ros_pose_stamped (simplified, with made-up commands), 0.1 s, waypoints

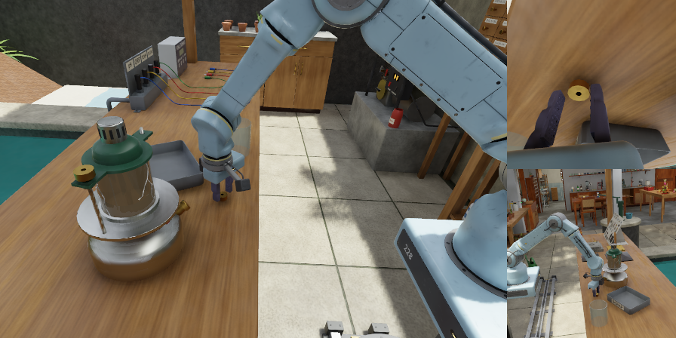R 581 -199 24, 1 -1 -100, 57 82 -1, 35. Base. Camera 504 343 460, -1 -84 -55, -100 -2 5
pose: {position: {x: 0.5808, y: -0.1993, z: 0.0240}, orientation: {x: 0.300, y: 0.954, z: -0.004, w: 0.004}}
gripper: {position: 0.0348}
base: {forward: 0.0000, left: 0.0000, turn_left: 0.000}

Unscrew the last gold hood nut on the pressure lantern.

pose: {position: {x: 0.5844, y: -0.1956, z: 0.0443}, orientation: {x: 0.335, y: 0.942, z: -0.002, w: 0.008}}
base: {forward: 0.0000, left: -0.0004, turn_left: 0.000}
